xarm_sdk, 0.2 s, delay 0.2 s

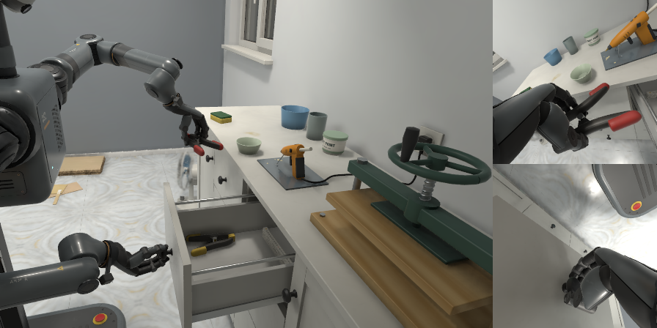R 356 -87 83, 97 21 7, 0 34 -94, 25, tips 16 24 124, 25 66 125, 6 64 125, -14 58 121. L 503 228 293, 7 -7 -100, -89 -46 -2, 49, tips 17 -13 124, 27 -79 125, 6 -78 125, -15 -75 121. Camera 300 -843 689, 32 86 -40, 94 -32 6
right.set_servo_cartesian([355.5, -87.2, 82.7, -85.6, 19.2, -76.2])
right.set_gripper_position(221)
right.move_thumb(16.3, 23.7, 123.7)
right.move_index(25.2, 66.2, 125.0)
right.move_middle(5.6, 64.0, 124.5)
right.move_ring(-13.6, 58.3, 121.2)
left.set_servo_cartesian([503.4, 228.0, 292.7, -178.6, -5.5, -62.7])
left.set_gripper_position(436)
left.move_thumb(16.8, -13.1, 123.7)
left.move_index(26.5, -79.4, 124.9)
left.move_middle(5.6, -78.3, 124.6)
left.move_ring(-15.1, -75.3, 121.0)

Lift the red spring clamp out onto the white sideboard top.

right.set_servo_cartesian([458.8, -87.1, 81.6, -85.8, 18.9, -76.4])
right.set_gripper_position(88)
right.move_thumb(20.7, 60.1, 109.7)
right.move_index(23.3, 44.3, 117.0)
right.move_middle(5.6, 53.2, 120.3)
right.move_ring(-13.7, 58.2, 121.2)
left.set_servo_cartesian([551.9, 313.3, 304.6, -179.4, -5.7, -65.5])
left.set_gripper_position(308)
left.move_thumb(20.1, -49.3, 114.3)
left.move_index(24.6, -57.8, 120.8)
left.move_middle(5.6, -66.0, 121.8)
left.move_ring(-15.2, -70.5, 120.1)
